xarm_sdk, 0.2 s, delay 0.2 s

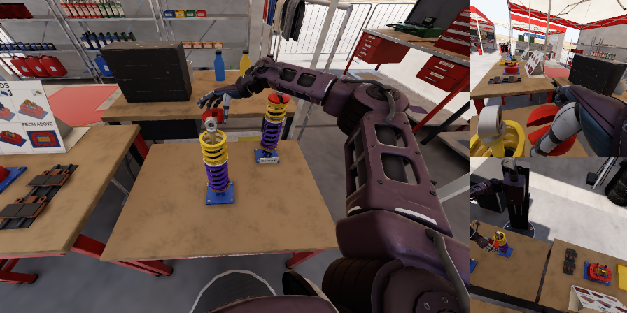R 578 -91 1085, -24 53 -81, 80 58 14, 81, tips 9 -4 105, 20 110 92, 3 104 102, -16 88 100, -31 77 91. Base. Head -17 48. Camera 127 -25 1374, 64 -20 -74, -30 -96 0
arm.set_servo_cartesian([578.4, -90.7, 1084.6, 170.0, -34.3, 131.3])
arm.set_gripper_position(850)
arm.move_thumb(8.5, -4.1, 104.5)
arm.move_index(20.2, 110.4, 92.0)
arm.move_middle(3.3, 103.7, 102.4)
arm.move_ring(-15.6, 87.5, 100.5)
arm.move_little(-30.8, 77.0, 90.7)
base.move(0.0, 0.0, 0.0)
head.move(-17.2, 47.6)

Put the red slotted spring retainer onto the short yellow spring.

arm.set_servo_cartesian([570.1, -88.0, 1084.1, 170.0, -34.7, 131.6])
arm.set_gripper_position(849)
arm.move_thumb(1.0, 21.4, 105.2)
arm.move_index(20.6, 112.3, 90.7)
arm.move_middle(3.4, 103.1, 102.5)
arm.move_ring(-13.1, 75.7, 102.2)
arm.move_little(-26.4, 67.5, 93.4)
